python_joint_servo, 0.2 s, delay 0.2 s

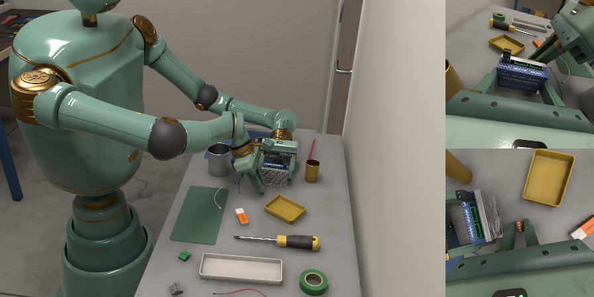R joints 87 2 -106 81 79 -81 -71, 530 46 23, 43 3 -90, 7 -100 0, 20. L joints 42 21 -25 62 -109 90 -112, 557 113 26, 8 -92 -38, -100 -9 0, 80. Torso joints 327. Base. Camera 761 -1002 801, -27 81 -52, 95 31 0
right.servo_j([1.525, 0.036, -1.857, 1.409, 1.378, -1.412, -1.235])
right.gripper.move(0.020)
left.servo_j([0.729, 0.365, -0.436, 1.077, -1.898, 1.567, -1.958])
left.gripper.move(0.080)
torso.move(0.327)
base.move(0.000, 0.000, 0.000)

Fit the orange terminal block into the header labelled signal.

right.servo_j([1.524, 0.035, -1.857, 1.404, 1.378, -1.410, -1.240])
right.gripper.move(0.000)
left.servo_j([0.725, 0.363, -0.444, 1.067, -1.910, 1.560, -1.965])
left.gripper.move(0.069)
